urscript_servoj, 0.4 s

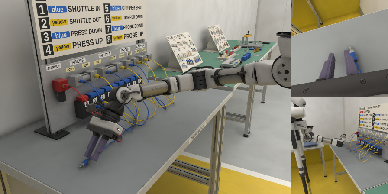R joints 21 74 -88 88 -87 50 -27, 759 381 44, 4 71 -71, 100 -5 0, 23. Torso joints 681. Base. Camera 231 880 488, 50 -80 -33, -85 -53 -3
servoj([0.3720, 1.2893, -1.5350, 1.5411, -1.5244, 0.8698, -0.4736])
rq_move(203)
set_torso([0.681])
set_base([0.000, 0.000, 0.0000])

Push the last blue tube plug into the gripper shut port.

servoj([0.3016, 1.2553, -1.4837, 1.3439, -1.4090, 0.9387, -0.7217])
set_base([0.000, 0.000, 0.0001])
